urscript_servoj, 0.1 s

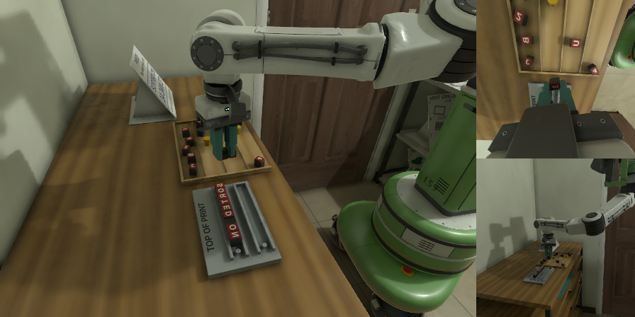R joints -66 67 89 86 -66 -88 52, 805 158 84, 2 0 -100, -95 -31 -1, 19. Torso joints 533. Base. Camera 863 634 412, -15 -79 -59, -98 18 0
servoj([-1.1551, 1.1630, 1.5540, 1.4987, -1.1582, -1.5431, 0.9100])
rq_move(204)
set_torso([0.533])
set_base([0.000, 0.000, 0.0000])

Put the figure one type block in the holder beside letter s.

servoj([-1.2567, 1.1608, 1.5780, 1.5608, -1.1374, -1.4874, 1.0488])
rq_move(255)
set_base([0.000, 0.000, -0.0003])
